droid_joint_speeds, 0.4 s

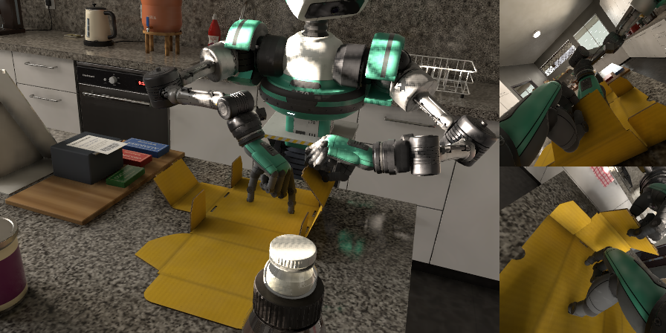R joints 81 28 -75 94 83 -61 -26, 507 42 16, 15 -3 -99, 10 100 -2, 53, tips 12 3 125, 13 100 125, 6 44 71, -10 40 63, -21 39 56. L joints 60 50 -44 85 135 -70 -73, 519 126 104, 2 -63 -78, 0 78 -63, 0, tips 17 -43 94, 19 -51 109, 6 -45 62, -10 -43 56, -22 -42 51. Torso joints 228. Base. Camera 1342 288 474, -86 -31 -40, -36 93 5

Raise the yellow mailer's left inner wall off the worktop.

[0.00, 0.00, 0.00, 0.00, 0.00, 0.00, 0.00, 0.60, -0.001, -0.035, 0.000, 0.000, 0.029, -0.002, 0.000, 0.000, -0.009, 0.000, 0.000, -0.007, -0.001, -0.001, -0.004, 0.06, 0.04, -0.03, 0.01, -0.07, -0.03, 0.08, 1.00, -0.004, 0.017, 0.005, -0.010, -0.033, 0.025, 0.000, 0.005, 0.008, 0.000, 0.003, 0.005, -0.001, 0.000, 0.005, 0.000, 0.000, 0.000, 0.000]
